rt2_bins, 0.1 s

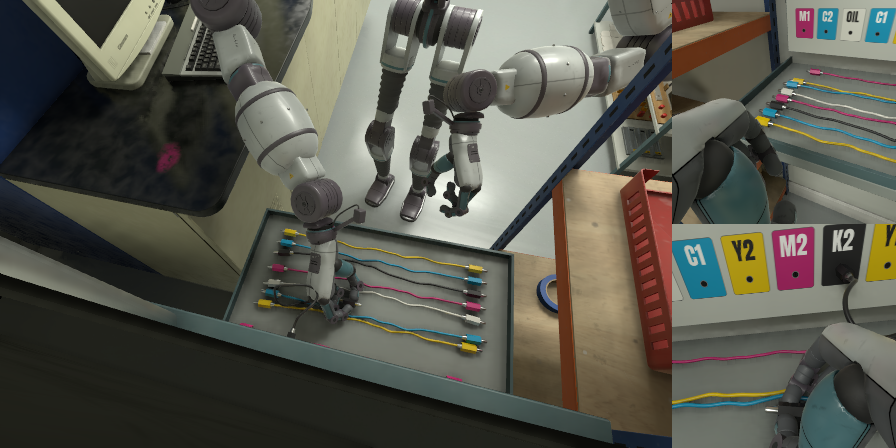R 796 167 800, 3 58 -81, 100 -6 0, 0, tips 25 43 133, 27 71 134, 8 56 79. L 494 239 844, 38 -25 -89, -57 -82 -1, 17, tips 24 -32 133, 25 -84 135, 9 -55 93. Base. Camera 947 270 1539, -38 -28 -88, -48 88 -7

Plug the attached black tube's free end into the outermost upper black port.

0 128 128 128 128 128 128 255 126 118 134 126 138 134 128 128 132 128 128 128 128 128 128 218 128 128 128 128 128 128 128 128 128 128 128 128
